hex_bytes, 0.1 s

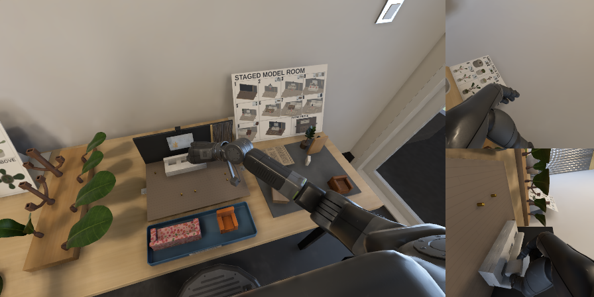R -101 603 465, -28 70 66, -95 -11 -29, 15, tips 15 26 124, 15 67 125, 7 45 63, -10 43 56, -22 42 51. L -532 287 54, 35 -13 93, 94 4 -35, 96, tips 15 12 123, 21 -106 124, 4 -106 125, -13 -107 122, -28 -104 102. Base. Head -14 50. Camera 664, 0 77 64, 100 0 0

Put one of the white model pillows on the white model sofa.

81080080D8168087FCFFF800800800800800800800800800800800800800800800800800800800800800000800800800800800800800800800800800800800800800800800800800800
